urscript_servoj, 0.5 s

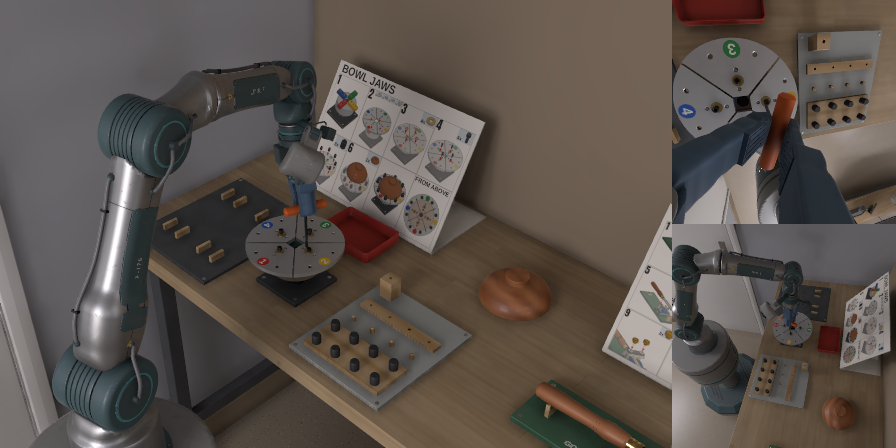R joints 29 18 89 -12 80 -143, 448 -287 201, -21 -12 -97, -86 -44 24, 16. Torso joints 75. Base. Camera -977 -443 1202, 81 6 -59, 6 -100 -1
servoj([0.5013, 0.3146, 1.5539, -0.2118, 1.4046, -2.4982])
rq_move(210)
set_torso([0.075])
set_base([0.000, 0.000, 0.0000])

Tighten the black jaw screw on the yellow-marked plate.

servoj([0.5103, 0.3373, 1.5440, -0.2027, 1.4156, -2.3860])
rq_move(255)
set_base([0.000, 0.000, 0.0001])
